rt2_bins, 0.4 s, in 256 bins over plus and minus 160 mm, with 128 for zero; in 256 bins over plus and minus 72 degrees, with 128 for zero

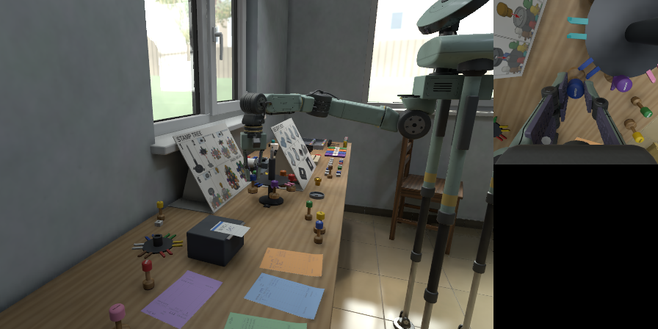R 763 327 132, 0 0 -100, -90 -43 0, 23. Base. Camera 460 1304 436, 31 -92 -25, -95 -32 0

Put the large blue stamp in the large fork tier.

0 121 110 118 128 128 128 254 128 128 128
